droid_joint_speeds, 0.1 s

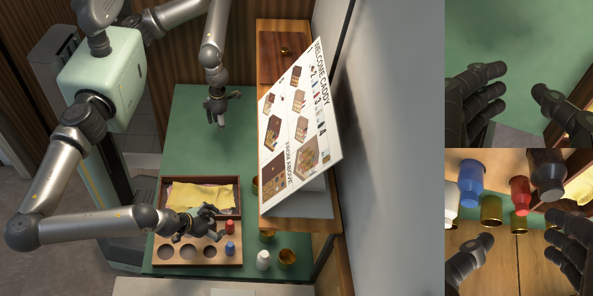R joints 105 95 -111 122 -45 8 -14, 496 -346 954, 49 47 -73, -68 73 1, 52, tips 0 -35 145, 23 35 146, 0 34 147, -23 35 147. L joints 116 23 -107 122 -72 17 -52, 414 65 972, 0 0 -100, 50 -87 0, 26, tips 0 22 145, 23 -21 147, 0 -21 147, -23 -21 146. Torso joints 702. Base. Camera 632 -901 2065, -13 61 -78, 98 20 0

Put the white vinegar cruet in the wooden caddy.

[0.00, -0.38, 0.12, -0.26, -0.19, -0.26, 0.55, 0.58, 0.000, 0.000, 0.000, 0.000, 0.000, 0.000, 0.000, 0.000, 0.000, 0.000, 0.000, 0.000, 0.00, 0.00, 0.00, 0.01, 0.00, 0.00, 0.00, 0.79, 0.000, 0.000, 0.000, 0.000, 0.000, 0.000, 0.000, 0.000, 0.000, 0.000, 0.000, 0.000, 0.000, 0.000, 0.000, 0.00]
